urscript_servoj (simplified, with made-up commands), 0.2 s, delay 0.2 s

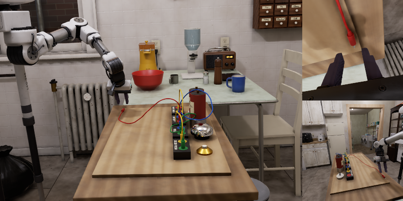R joints -74 105 113 125 -72 -86 35, 605 222 69, -2 48 -88, -100 -3 0, 34. Torso joints 627. Camera 1022 -1301 496, -17 95 -26, 99 16 -4
servoj([-1.2908, 1.8383, 1.9702, 2.1807, -1.2582, -1.4957, 0.6159])
rq_move(177)
set_torso([0.627])

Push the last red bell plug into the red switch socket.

servoj([-1.2857, 1.8183, 1.9932, 2.1753, -1.2306, -1.4891, 0.6047])
rq_move(193)
